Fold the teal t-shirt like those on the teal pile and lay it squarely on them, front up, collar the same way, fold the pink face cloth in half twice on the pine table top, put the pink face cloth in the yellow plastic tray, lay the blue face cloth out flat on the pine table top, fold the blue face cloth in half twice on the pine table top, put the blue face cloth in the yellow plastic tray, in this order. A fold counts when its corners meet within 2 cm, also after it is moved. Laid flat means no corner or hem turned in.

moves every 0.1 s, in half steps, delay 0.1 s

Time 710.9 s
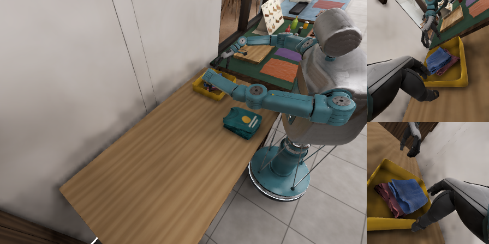C549 R556703564470595487412467465096t515491624i521602626m504604626e661660570 L529696499500599517499517401047t515484624i521422625m504422625e574649416

R483508481502510500500e490496500
R483508480500510500500e490494500
R483508481500510498500
R485508479500508498500
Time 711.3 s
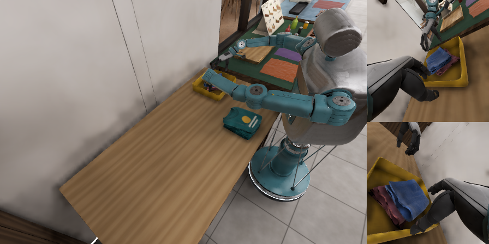C549 R553705560470595490410468471096t515488623i521604625m504606625e659660570 L529696499500599517499517401047t515484624i521422625m504422625e574649416

R483508480502508500500
R485508481502508500500
R491504488500506500500
hold
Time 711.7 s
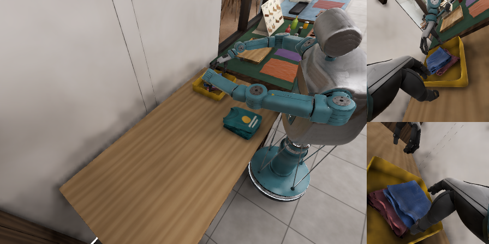C549 R549706556470595493408469476096t515488623i521604625m504606625e657660569 L529696499500599517499517401047t515484624i521422625m504422625e574649416

hold
hold
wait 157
R498508500
R499516502
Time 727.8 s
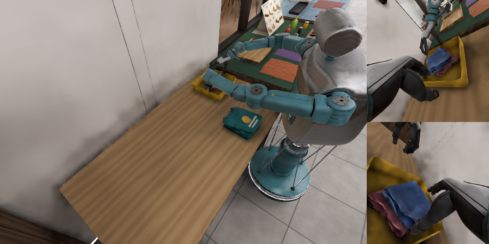C549 R549706556470595493408469477096t515488623i521604625m504606625e657661569 L529696499500599517499517401047t515484624i521422625m504422625e574649416

R499520502
R499520502
R500520502
R501518504
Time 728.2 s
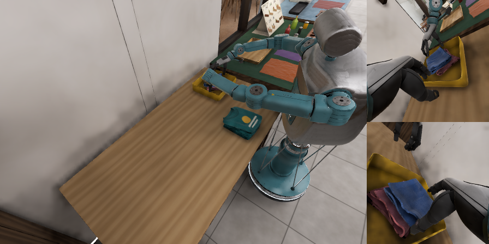C549 R549710556470595492408469477096t515488623i521604625m504606625e656662569 L529696499500599517499517401047t515484624i521422625m504422625e574649416

R495514505
R491508506
R490504502
R490500502
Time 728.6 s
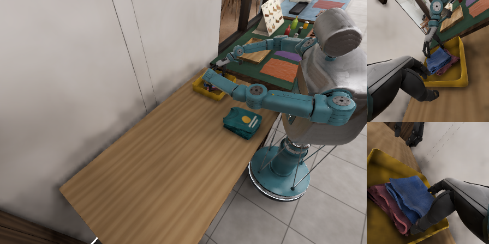C549 R548713557470595492408469477096t515488623i521604625m504606625e655664568 L529696499500599517499517401047t515484624i521422625m504422625e574649416

R492498502
R494498499
R494500499
R494500499
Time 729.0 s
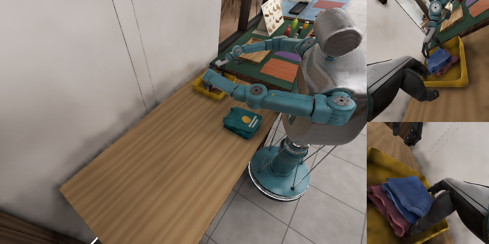C549 R546713558470595492408469477096t515488623i521604625m504606625e653664567 L529696499500599517499517401047t515484624i521422625m504422625e574649416

R492500500
R494498499
R496498501
hold
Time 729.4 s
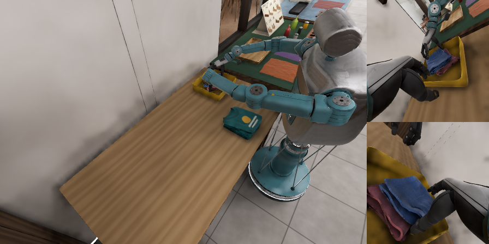C549 R545713558470595492408469477096t515487623i521604625m504606625e652665567 L529696499500599517499517401047t515484624i521422625m504422625e574649416

hold
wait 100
R506500499
R512498497
R514496499
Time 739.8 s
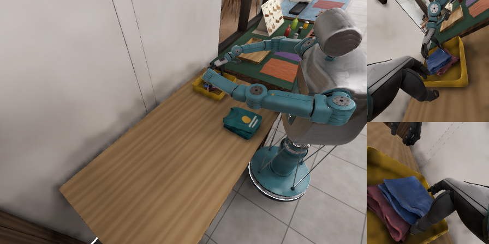C549 R545713558470595492408469477096t515487623i521604625m504606625e652665567 L529696499500599517499517401047t515484624i521422625m504422625e574649416

R512494499
R510490498
R508486498
R508480500500498500500
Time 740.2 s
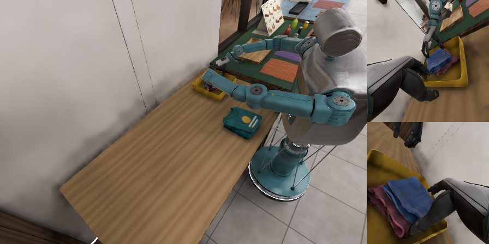C549 R548711557470595493408469477096t515488623i521604625m504606625e655663568 L529696499500599517499517401047t515484624i521422625m504422625e574649416

R506474499500496500500
R506474499500496500500
R506476501500496500500
R509480504500494500500
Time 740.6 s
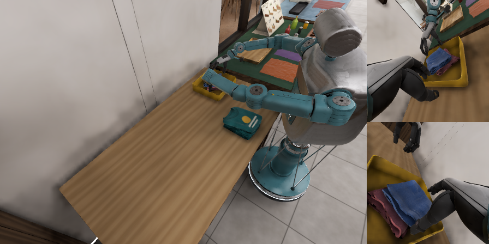C549 R549707557470595492408469475096t515488623i521604625m504606625e656661569 L529696499500599517499517401047t515484624i521422625m504422625e574649416

R511484510500494500500
R516488517498492500500
R522488523499492502500
R526490529499490502500
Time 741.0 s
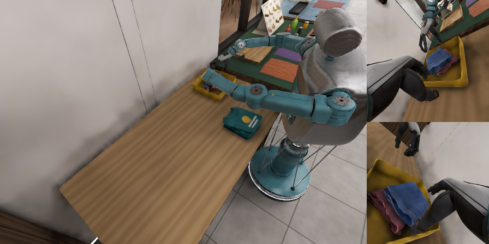C549 R552703559470595490410469471096t515488623i521604625m504606625e658660570 L529696499500599517499517401047t515484624i521422625m504422625e574649416

R529490534499490502500
R532492537499490502500
R530494538499490502500
R518496524500492502500
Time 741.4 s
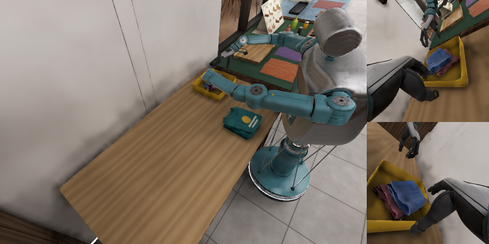C549 R558701566469594487413466464096t515488623i521604625m504606625e663658571 L529696499500599517499517401047t515484624i521422625m504422625e574649416

hold
R500500500
hold
hold
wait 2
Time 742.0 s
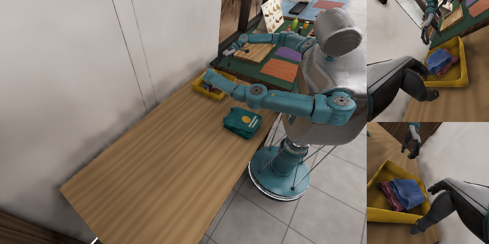C549 R560700569469594486414466461096t515488623i521604625m504606625e664658571 L529696499500599517499517401047t515484624i521422625m504422625e574649416

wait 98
R515490492500504498500 L500490482500496500500t500504500i500497500m500497500
R529478483501508496500 L499482463500494500500t500510500i500491500m500491500
R534472477501508494500 L501478452500492500500t500514500i500486500m500486500
R534474479501508494500 L501478454500492498500t500517500i500483500m500483500
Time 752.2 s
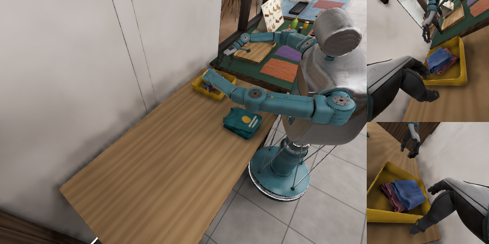C549 R563698567469594488413467464096t515488623i521604625m504606625e668655572 L529695496500599517501517401054t515487624i521419625m504419625e570649408

R533478482501508496500 L502478456498492499500t500517500i500484500m500483500e482480434
R533476482501508496500 L501478454500492498500t500514499i500489500m500486500e485476438
R534472479499508496500 L501478454500492498500t500509498i500494499
R534474479501508496500 L501478454498492500500i500497499
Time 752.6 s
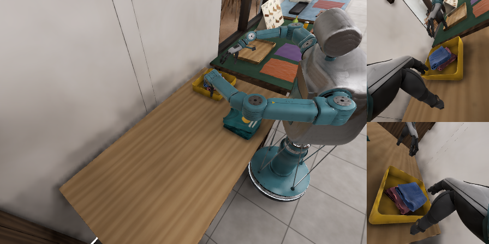C549 R570693563472596490410471469096t515488623i521604625m504606625e675646572 L529690486499599516507516402096t515508624i521398625m504398626e566645394

R533476482501508494500 L502478456498494500500i500497499
R533474482501508494500 L501478454500494500500
R532474480501508496500 L499478455500492498500
R532474480501508496500 L499478455498492499500
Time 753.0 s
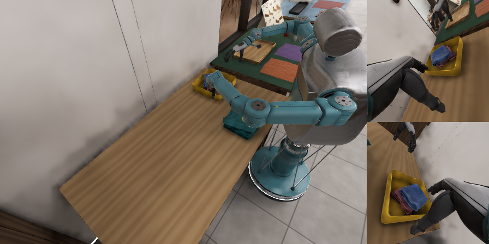C549 R578687559475597492407474475096t515488623i521604625m504606625e682638572 L529685476498599516512516402096t515512623i521395625m504394626e564642382

R532474480501508496500e531472490 L502478456498492500500
R532474480501508496500e528472489 L502478456500492500500
R532474480501508496500 L499480455500492498500
R533474482501508496500 L499478455498492499500
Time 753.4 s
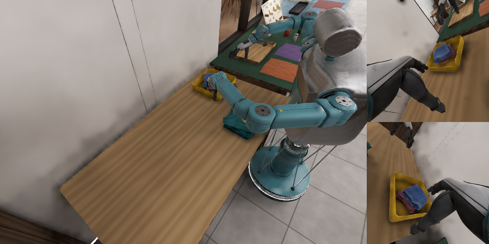C549 R585681555478597495405477480096t515488623i521604625m504606625e689630570 L529680467497599515519515403096t515513623i521394624m504394626e565639372

R535476481501508496500 L502478456498492500500e508480459
R533474482501508496500 L502478456500492500500e510482456
R532474480501508496500 L501478454500494500500e509484463
R530476480501506496500 L500480459498494499500
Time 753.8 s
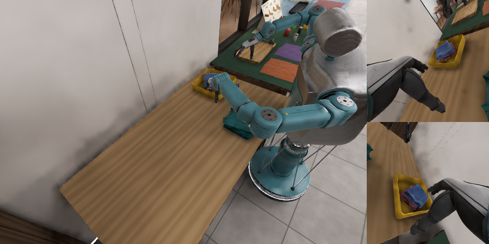C549 R592676551480598497403480486096t515487623i521604625m504606625e695623566 L529675457496599514525515404096t515512623i521394624m504394626e567635363

R520486489501504496500 L500486475
R507496496500502498500 L500496492500498500500
hold
hold
